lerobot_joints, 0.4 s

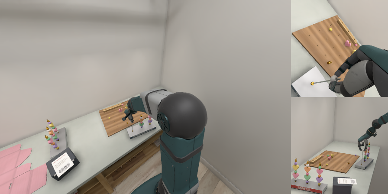R joints -1 4 124 22 -13, 514 17 158, -9 -14 -99, 97 20 -12, 5, tips 15 32 124, 16 61 125, 6 44 66. Torso joints 568. Base. Camera 20 135 717, 74 -35 -57, -43 -90 0
{"j1.pos": -1.3, "j2.pos": 4.4, "j3.pos": 123.5, "j4.pos": 21.5, "j5.pos": -13.0, "grip.pos": 5, "thumb_x.pos": 15.3, "thumb_y.pos": 32.3, "thumb_z.pos": 124.2, "index_x.pos": 15.8, "index_y.pos": 61.2, "index_z.pos": 125.2, "middle_x.pos": 6.4, "middle_y.pos": 43.8, "middle_z.pos": 66.1, "t1.pos": 567.7, "forward.pos": 0.0, "left.pos": 0.0, "turn_left.pos": 0.0}

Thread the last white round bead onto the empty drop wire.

{"j1.pos": -2.4, "j2.pos": 3.5, "j3.pos": 127.3, "j4.pos": 14.5, "j5.pos": -25.8, "grip.pos": 0, "thumb_x.pos": 16.1, "thumb_y.pos": 36.9, "thumb_z.pos": 123.2, "index_x.pos": 16.2, "index_y.pos": 57.5, "index_z.pos": 123.7, "middle_x.pos": 6.3, "middle_y.pos": 43.7, "middle_z.pos": 65.9, "t1.pos": 567.7, "forward.pos": 0.1, "left.pos": 0.0, "turn_left.pos": 0.0}
